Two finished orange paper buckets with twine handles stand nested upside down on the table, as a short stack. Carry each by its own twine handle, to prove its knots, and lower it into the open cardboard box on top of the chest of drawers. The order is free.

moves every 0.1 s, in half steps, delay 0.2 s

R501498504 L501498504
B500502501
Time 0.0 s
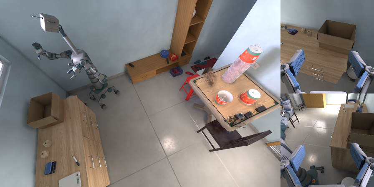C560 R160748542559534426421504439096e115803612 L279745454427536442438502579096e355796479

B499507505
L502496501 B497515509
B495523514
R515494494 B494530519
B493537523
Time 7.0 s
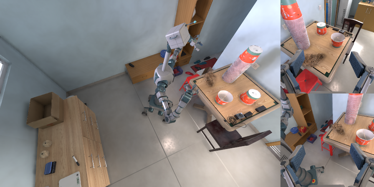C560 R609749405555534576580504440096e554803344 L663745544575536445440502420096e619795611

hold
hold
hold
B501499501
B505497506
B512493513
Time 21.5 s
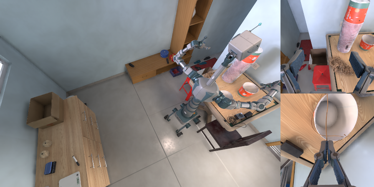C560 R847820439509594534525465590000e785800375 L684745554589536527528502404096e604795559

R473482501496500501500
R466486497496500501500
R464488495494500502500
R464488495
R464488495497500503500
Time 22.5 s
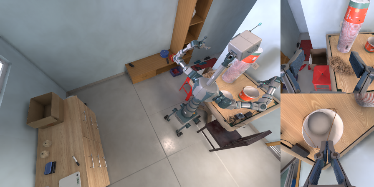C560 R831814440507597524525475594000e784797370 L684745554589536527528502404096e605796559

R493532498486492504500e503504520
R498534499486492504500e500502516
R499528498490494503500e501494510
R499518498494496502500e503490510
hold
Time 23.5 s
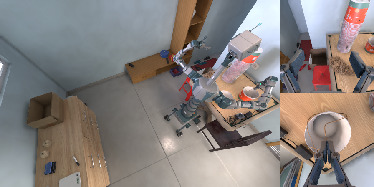C560 R830822440503599513519486597000e785796372 L684745554589536527528502404096e604795559

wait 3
R499502498501506502500
R502506499499512504500
R506514500500520506500
R511518501500526508500
R513522503499532511500
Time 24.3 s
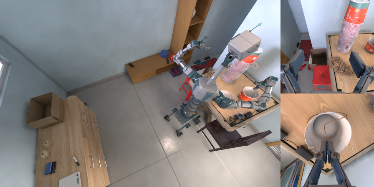C560 R831824441501599513528487595000e785796373 L684745554589536527528502404096e604795559

R514522505499534511500
R512522505498534509500
R511522503498534509500
R511522503499534511500
R513522503499534511500
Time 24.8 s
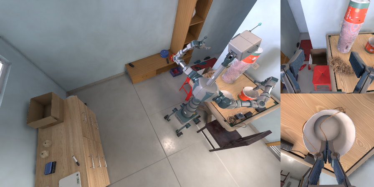C560 R835831442495599512556493582000e785798379 L684745554589536527528502404096e604795559

R511526503500532508500
R511536503500528508500
R506554500500520506500
R502570499499512502519
R499578498
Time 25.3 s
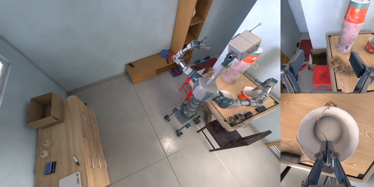C560 R838841444489598514577500564000e785802384 L684745554589536527528502404096e604795559

R499578498502500499539
R499566496502500499500
R497552497502500499524
R498544499
R498542499
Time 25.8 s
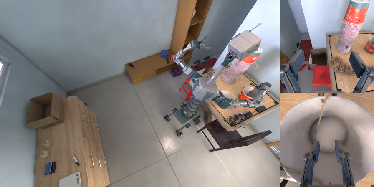C560 R838860444489598514578500563048e783810384 L684745554589536527528502404096e604795559

R499542498
R499544496
R499544496
R497542497
R498530499
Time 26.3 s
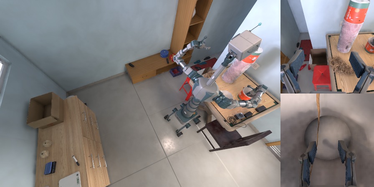C560 R838873444489598514578500563050e782815386 L684745554589536527528502404096e604795559

R498518499
R497506497
R499500496
hold
hold
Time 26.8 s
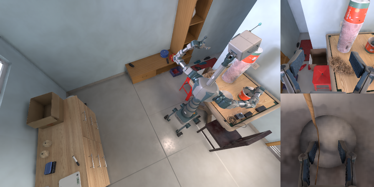C560 R838878444489598514578500563050e781818386 L684745554589536527528502404096e604795559

hold
hold
hold
hold
hold
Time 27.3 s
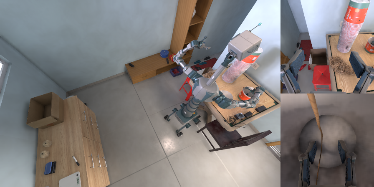C560 R838878444489598514578500563050e781818387 L684745554589536527528502404096e604795559

hold
hold
hold
hold
hold
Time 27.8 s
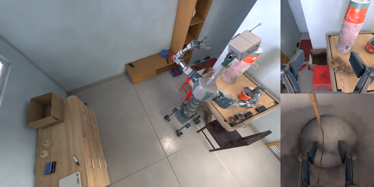C560 R838878444489598514578500563050e781818387 L684745554589536527528502404096e604795559

hold
hold
hold
hold
R497498497500500500483
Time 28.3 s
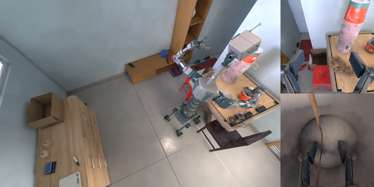C560 R838878444489598514578500563050e781818387 L684745554589536527528502404096e604795559

hold
hold
R499496498
R499496498500500500484
hold
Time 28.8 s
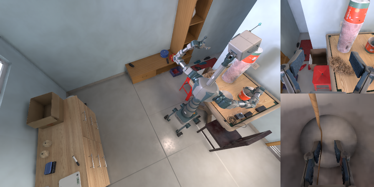C560 R838878444489598514578500563033e781818387 L684745554589536527528502404096e604795559

hold
hold
R497498497500500500484
hold
hold
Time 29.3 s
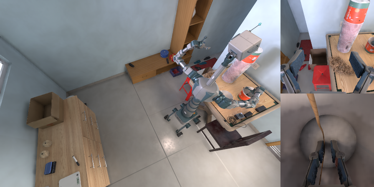C560 R838878444489598514578500563002e781818387 L684745554589536527528502404096e604795559

R499496498
hold
hold
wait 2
R499490496
R499482496
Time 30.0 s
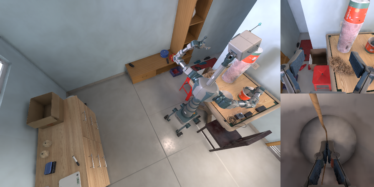C560 R838878444489598514578500563000e781817387 L684745554589536527528502404096e604795559

R498470499
R498460499
R498446499499502498500
R499436496499504496500
R499422496498508494500
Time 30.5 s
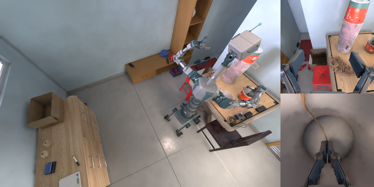C560 R838870444490599513578500562000e782814385 L684745554589536527528502404096e604795559

R497410497498510492500
R497398497499514490500
R497390497499516488500
R499386496497520488500
R498386499495524489500
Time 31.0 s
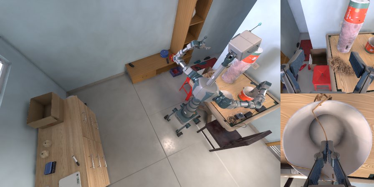C560 R838842444501599512585493552000e784804378 L684745554589536527528502404096e604795559

R492392500495528489500
R486402504495532489500
R483414507496536493500
R478426510497536497500e498456523
R473438516497538503500e498444530
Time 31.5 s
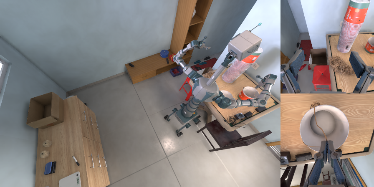C560 R835816445512599506596487526000e785792380 L684745554589536527528502404096e605795559

R469450517496538509500e495444528
R463462518498540515500e492452531 Le500498500
R461470523503540518500e491454527
R455484525504540524500e493466529
R453488525505540528500e492472523
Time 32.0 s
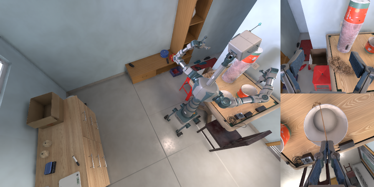C560 R826807451504600502600496493000e784778386 L684745554589536527528502404096e604795559

R452492528508540529500e495482518
R452498528511538532500
R452498528515536533500
R453500525518536535500
R455498525520536534500
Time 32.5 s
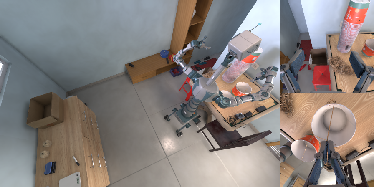C560 R813805460476596515586528457000e783776389 L684745554589536527528502404096e605795559

R455498525521534532500
R458502522520530528500
R463506518519528526500
R467508517519526524500
R473510514518522520500
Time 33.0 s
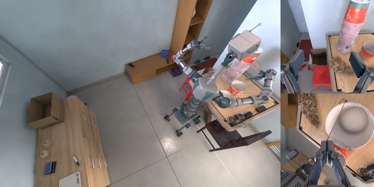C560 R802807467460583540560556443000e785784380 L684745554589536527528502404096e605795559

R476514511517518516500
R479518508514514513500
R485520504511510509500
R490522503508508506500
R494522500505504503500
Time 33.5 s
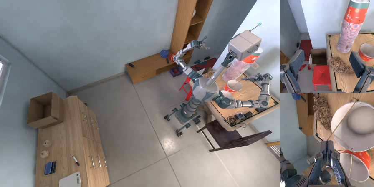C560 R797812470457572555544569443000e785792372 L684745554589536527528502404096e605795559

R496522499
R499518498502500499500
R499518496
R499514496
R499510496
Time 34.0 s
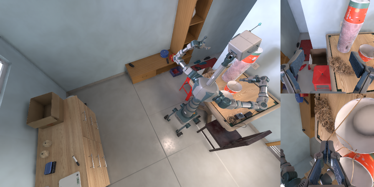C560 R796818471458571557543571443000e784796370 L684745554589536527528502404096e605795559

R499506496
hold
R499500498
hold
hold
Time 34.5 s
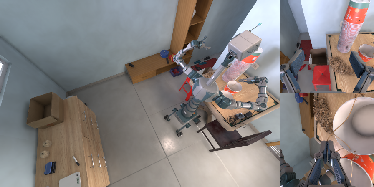C560 R797819471458571557543571444000e784797370 L684745554589536527528502404096e605795559

hold
hold
hold
R498498494
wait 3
R502504493500496500500
R507512486500492500500
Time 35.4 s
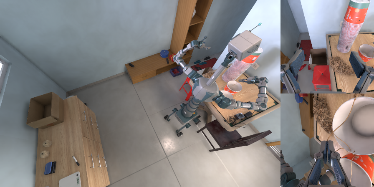C560 R797820471458571557543571443000e784797370 L684745554589536527528502404096e605795559

R512524476501486502500
R518534466501480502500
R523538456502474501500
R526538450503472503500
R525536446503470505500
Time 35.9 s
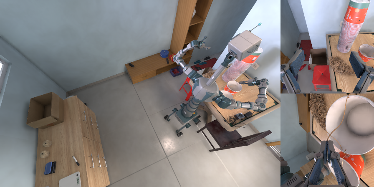C560 R801827464449570550550571451000e784801371 L684745554589536527528502404096e605795559

R525534446503468505500
R524532450503468505500
R521534455504470507500
R516538460502472508500
R514540467502474508500
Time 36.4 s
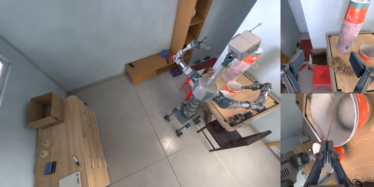C560 R808838450432564535557577471000e784805377 L684745554589536527528502404096e605795559

R510544475502482506500
R505552482501490504500
R501558489501498504500
R499560496501504504500
R499558502500514500500
